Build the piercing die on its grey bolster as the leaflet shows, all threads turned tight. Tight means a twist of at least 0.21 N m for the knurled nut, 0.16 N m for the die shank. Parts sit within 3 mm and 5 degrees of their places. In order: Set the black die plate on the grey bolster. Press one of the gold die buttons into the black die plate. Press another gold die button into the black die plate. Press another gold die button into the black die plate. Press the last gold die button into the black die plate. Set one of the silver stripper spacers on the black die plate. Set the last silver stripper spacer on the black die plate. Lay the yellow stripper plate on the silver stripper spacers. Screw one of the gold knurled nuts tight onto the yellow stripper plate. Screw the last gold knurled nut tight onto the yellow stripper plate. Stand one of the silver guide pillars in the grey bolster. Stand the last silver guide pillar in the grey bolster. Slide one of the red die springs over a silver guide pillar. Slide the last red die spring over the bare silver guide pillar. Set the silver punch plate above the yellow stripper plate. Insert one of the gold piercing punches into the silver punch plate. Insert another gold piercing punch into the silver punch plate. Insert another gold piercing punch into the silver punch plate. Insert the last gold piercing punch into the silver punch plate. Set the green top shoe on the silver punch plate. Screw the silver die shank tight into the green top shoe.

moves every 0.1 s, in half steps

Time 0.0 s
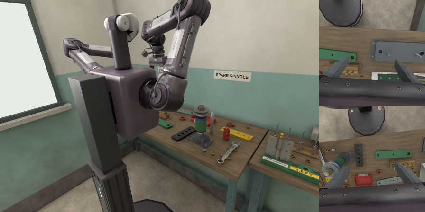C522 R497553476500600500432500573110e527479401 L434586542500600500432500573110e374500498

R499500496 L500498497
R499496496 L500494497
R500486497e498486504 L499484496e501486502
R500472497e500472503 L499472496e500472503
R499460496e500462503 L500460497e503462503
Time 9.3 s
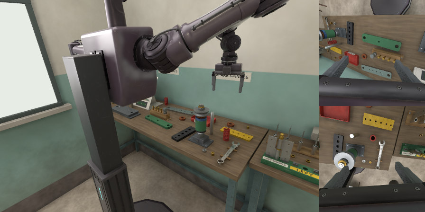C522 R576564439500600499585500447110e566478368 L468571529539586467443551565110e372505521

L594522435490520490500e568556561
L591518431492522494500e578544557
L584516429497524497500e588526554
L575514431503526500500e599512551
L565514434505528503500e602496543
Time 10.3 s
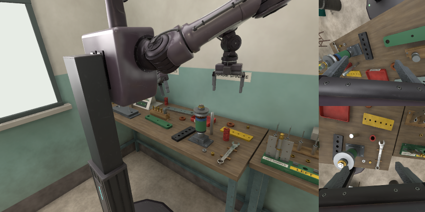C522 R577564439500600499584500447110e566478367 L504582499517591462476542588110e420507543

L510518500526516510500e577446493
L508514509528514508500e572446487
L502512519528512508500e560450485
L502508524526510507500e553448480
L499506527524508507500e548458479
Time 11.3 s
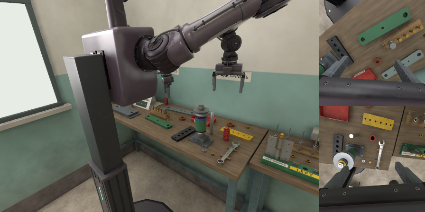C522 R577564439500600499584500447110e566478367 L507587509500600499489501599110e445484535

hold
hold
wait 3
L494498499
hold
hold
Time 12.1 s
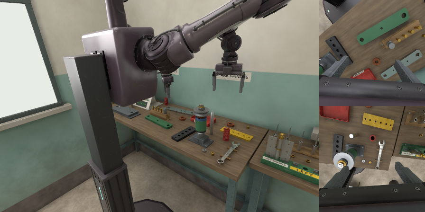C522 R577564439500600499584500447110e566478367 L506587509500600500489500599110e445484535

hold
B498495501
B494483504
B489469508
B486460511
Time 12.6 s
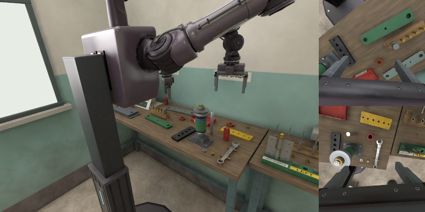C522 R579563434500600499585499448110e570478362 L508587503500600499487501599110e446484528

R506500482503500500500 B485458511
R502500490 B486463509
B491475506
B497490503
hold
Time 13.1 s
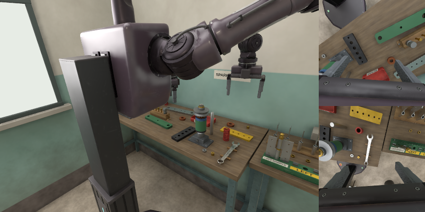C522 R586564420499600500587501450110e578478350 L513586488500600500485500599110e449484512

hold
hold
hold
L503494482
hold
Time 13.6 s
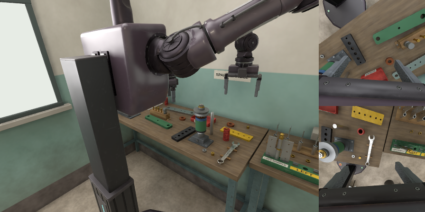C522 R585564421500600500587500450110e578478350 L512586489500600500485500599110e449484513

hold
hold
hold
R496498501 L505520491499492498463
L515540474497482497500
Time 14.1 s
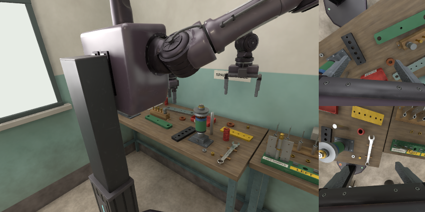C522 R585564422500600500587500450110e578478350 L513590488500600499481501598110e451485513

L524558463497476497500
L528568459496472498500
L530574457495468497500e552554494
L528574459495468497500e549554491
L527574460495470497500e544564490
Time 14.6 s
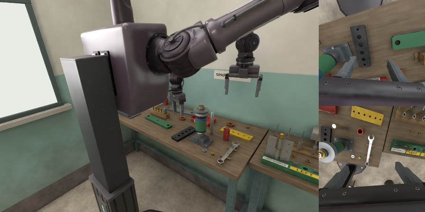C522 R586564422500600500587500450110e578478350 L522609477503600495454505589073e463498512

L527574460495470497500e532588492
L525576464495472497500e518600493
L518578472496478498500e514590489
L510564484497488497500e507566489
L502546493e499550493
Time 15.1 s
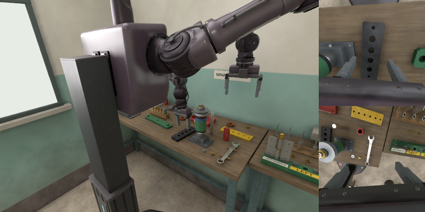C522 R586564422500600500587500450110e578478350 L527629470506600492438509578073e469521509

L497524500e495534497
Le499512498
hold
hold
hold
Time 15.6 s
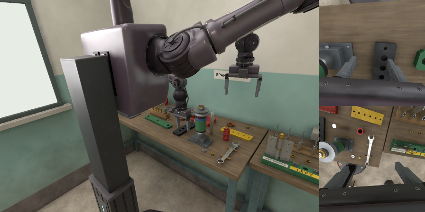C522 R585564422500600500587500450110e578478350 L527631470506600493438510578073e468525509

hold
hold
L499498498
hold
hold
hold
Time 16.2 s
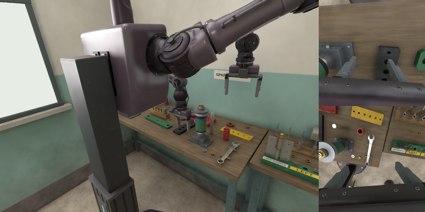C522 R585564422500600500587500450110e578478350 L528631470506600492438510578073e468525509

L503488526503498503500
L510480554507496505500
L517480574509496508500
L518488578510496510500
L513510554507496505500
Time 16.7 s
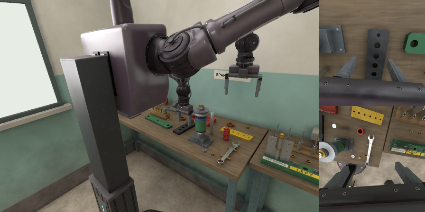C522 R585564422500600500587500450110e578478350 L531627484501600499436502577073e470521508

L502532522504498502500
L495526504
hold
hold
hold
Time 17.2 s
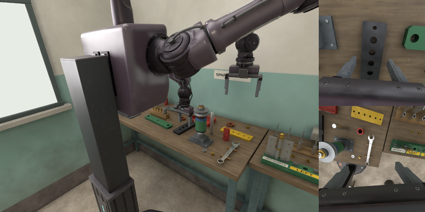C522 R585564422500600500587500450110e578478349 L532632487500600500435500576073e472524507

L497518500e509506492
L499534498499502498500e515516487
L499536498
L497528500
L497516500500500500500
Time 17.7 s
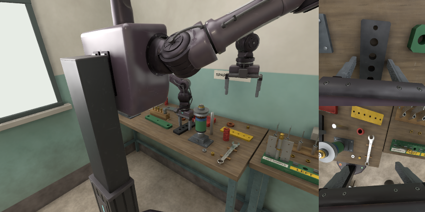C522 R586564422500600500587500450110e578478350 L532639487500600500436500577073e473527505

hold
L497498500
L497498500500500500460
L497498500500500500460
L497498500500500500460
hold
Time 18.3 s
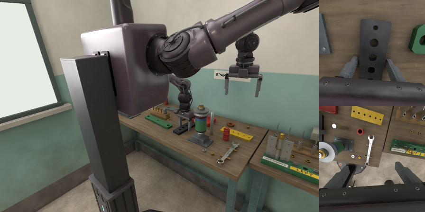C522 R585564422500600500587500450110e578478350 L532640487500600500436500577060e474528505

L497498500500500500460
L497498500500500500460
L497498500500500500490
L497498500500500500490
L497498500500500500490
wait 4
L496468501
L494434502
L492404512500504497500
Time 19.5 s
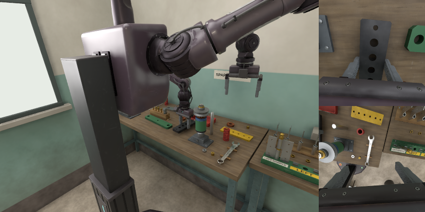C522 R586564422500600500587500450110e578478349 L532634487499600500436500577056e472525507

L478388521500510497500e469434531
L461398540500516500500e454430532
L448418556500522500500e440442534
L435446572500528500500e429456530
L430466578500530500500e425466525
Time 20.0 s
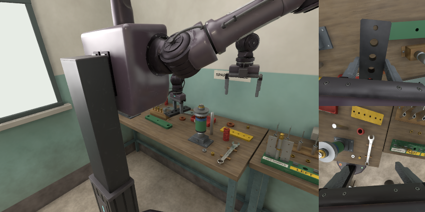C522 R585564422500600500587500450110e578478349 L521612499500600500451500587056e456509516

L427482581500530500500e430476519
L428488580500532500500e432482515
L427488578502532499500e435486509
L424492578501530502500e440490505
L428488580501530502500e447490502
